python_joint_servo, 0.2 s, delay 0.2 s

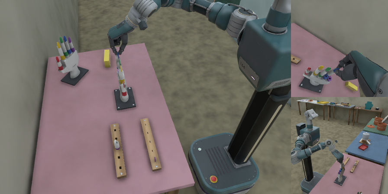R joints 94 61 -77 110 62 -79 57, 584 -228 280, 13 2 -99, 98 -12 12, 0, tips 15 40 124, 16 53 125, 6 45 62, -10 43 56, -22 42 51. Torso joints 676. Base. Camera 638 561 856, -14 -65 -74, -97 24 -4
arm.servo_j([1.649, 1.069, -1.340, 1.924, 1.088, -1.377, 0.987])
arm.gripper.move(0.000)
arm.move_thumb(0.015, 0.040, 0.124)
arm.move_index(0.016, 0.053, 0.125)
arm.move_middle(0.006, 0.045, 0.062)
arm.move_ring(-0.010, 0.043, 0.056)
arm.move_little(-0.022, 0.042, 0.051)
torso.move(0.676)
base.move(0.000, 0.000, 0.000)

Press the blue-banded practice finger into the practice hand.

arm.servo_j([1.637, 1.072, -1.343, 1.927, 1.077, -1.367, 0.992])
arm.move_thumb(0.016, 0.051, 0.121)
arm.move_index(0.018, 0.041, 0.121)
arm.move_middle(0.006, 0.045, 0.063)
arm.move_little(-0.021, 0.041, 0.051)
